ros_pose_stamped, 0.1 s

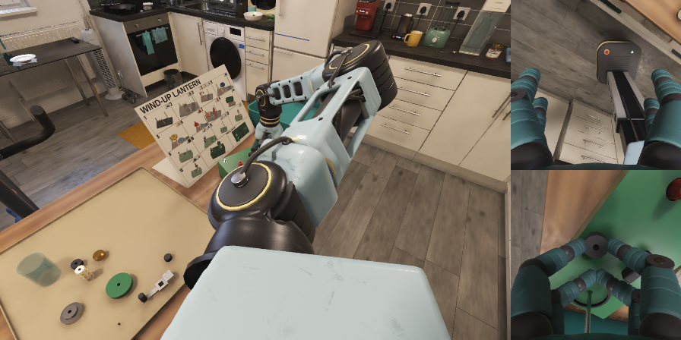R 93 -697 96, 0 0 -100, 98 -17 0, 18, tips 19 -17 130, 19 17 131, -19 5 126, -19 -5 126. L 328 226 345, 0 0 -100, 0 -100 0, 112, tips 19 66 131, 19 -66 131, -19 -66 131, -19 66 131. Base. Head -83 44. Camera 61 -83 623, 9 -71 -69, -99 -12 0
right_pose: {position: {x: 0.0926, y: -0.6966, z: 0.0963}, orientation: {x: -0.766, y: -0.643, z: -0.002, w: 0.001}}
right_gripper: {position: 0.0177}
right_thumb: {thumb_x: 0.0189, thumb_y: -0.0167, thumb_z: 0.1304}
right_index: {index_x: 0.0186, index_y: 0.0173, index_z: 0.1311}
right_middle: {middle_x: -0.0186, middle_y: 0.0054, middle_z: 0.1265}
right_ring: {ring_x: -0.0186, ring_y: -0.0053, ring_z: 0.1264}
left_pose: {position: {x: 0.3280, y: 0.2262, z: 0.3445}, orientation: {x: -1.000, y: 0.000, z: 0.000, w: 0.000}}
left_gripper: {position: 0.1117}
left_thumb: {thumb_x: 0.0186, thumb_y: 0.0661, thumb_z: 0.1310}
left_index: {index_x: 0.0186, index_y: -0.0661, index_z: 0.1310}
left_middle: {middle_x: -0.0186, middle_y: -0.0661, middle_z: 0.1310}
left_ring: {ring_x: -0.0186, ring_y: 0.0661, ring_z: 0.1310}
base: {forward: 0.0000, left: 0.0000, turn_left: 0.000}
head: {pan: -1.450, tilt: 0.767}

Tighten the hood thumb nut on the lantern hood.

right_pose: {position: {x: 0.0865, y: -0.6947, z: 0.0965}, orientation: {x: -0.865, y: -0.502, z: -0.001, w: 0.001}}
right_gripper: {position: 0.0044}
right_thumb: {thumb_x: 0.0190, thumb_y: -0.0147, thumb_z: 0.1294}
right_index: {index_x: 0.0186, index_y: 0.0137, index_z: 0.1296}
right_middle: {middle_x: -0.0186, middle_y: 0.0040, middle_z: 0.1255}
right_ring: {ring_x: -0.0186, ring_y: -0.0038, ring_z: 0.1254}
left_pose: {position: {x: 0.3281, y: 0.2261, z: 0.3446}, orientation: {x: -1.000, y: 0.000, z: 0.000, w: 0.000}}
head: {pan: -1.448, tilt: 0.766}
